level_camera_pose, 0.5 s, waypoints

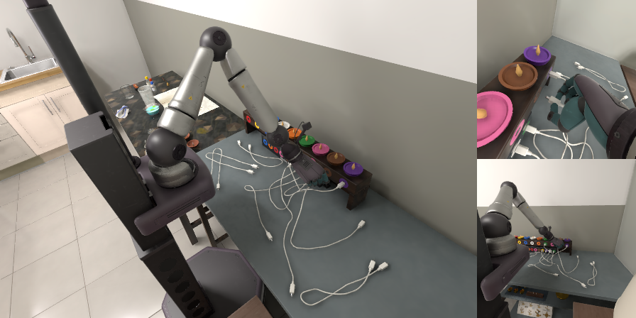R 205 701 653, 32 93 21, 55 0 -83, 3, tips 21 34 106, 18 57 108, 6 46 62, -10 44 56, -22 42 51. Base. Camera 801, -9 65 75, 99 13 0
R551675413532593521555500417003t500500500i500500500m500500500r500500500l500500500 B500500500

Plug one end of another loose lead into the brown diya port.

R555675415526594521561501421001t501512493i502488493m500499501r500500499l501499500
